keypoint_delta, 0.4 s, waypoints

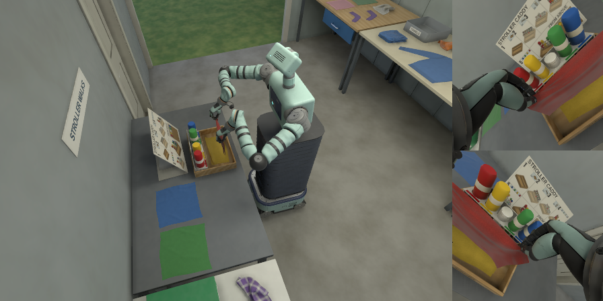R -141 1130 1212, 0 100 0, -98 0 -22, 0, tips 13 40 101, 17 45 104, 4 45 104. L -98 1135 1020, 0 100 0, 97 0 23, 0, tips 14 -35 103, 19 -47 105, 4 -45 104. Base. Camera 1356, -5 77 64, 100 7 0

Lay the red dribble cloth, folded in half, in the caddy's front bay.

R498501502501500500501500500t503510495i499489495m499498498 L498500502501501500501501500t500484493i498512495m500503499 B500480499
